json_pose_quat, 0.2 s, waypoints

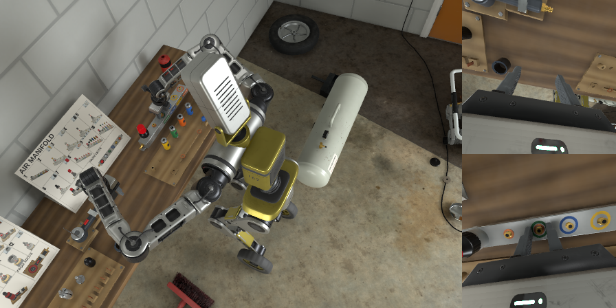R 529 -107 850, 25 1 -97, 6 -100 0, 28. L 399 375 957, 0 0 -100, 0 -100 0, 70. Base. Camera -395 591 2234, 32 -40 -86, -88 -46 -12
{"right": {"position": [0.529, -0.107, 0.850], "rotation": [0.003, -0.992, -0.028, -0.126], "gripper": 0.028}, "left": {"position": [0.399, 0.375, 0.957], "rotation": [0.000, -1.000, 0.000, -0.001], "gripper": 0.070}, "base": [0.000, 0.000, 0.000]}

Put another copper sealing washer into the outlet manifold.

{"right": {"gripper": 0.030}, "left": {"position": [0.399, 0.374, 0.957]}}
